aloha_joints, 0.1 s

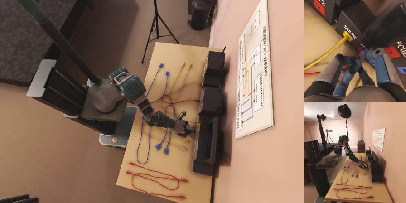R joints -41 88 42 119 -31 -17 48, 626 -119 30, 73 -6 -68, -8 -100 0, 0, tips 0 -8 157, 31 0 158, 0 5 154, 12 0 138. Torso joints 574. Base. Camera 506 -336 1064, -13 36 -92, 99 11 -10
[-0.709, 1.531, 0.727, 2.085, -0.543, -0.296, 0.840, 0.00, 0.000, -0.008, 0.157, 0.031, 0.000, 0.158, 0.000, 0.005, 0.154, 0.012, 0.000, 0.138, 0.574, 0.000, 0.000, 0.000]

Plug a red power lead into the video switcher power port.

[-0.708, 1.527, 0.732, 2.080, -0.542, -0.299, 0.842, 0.00, 0.000, -0.006, 0.155, 0.031, 0.000, 0.157, 0.000, -0.005, 0.148, 0.000, 0.000, 0.148, 0.574, 0.000, 0.000, 0.000]
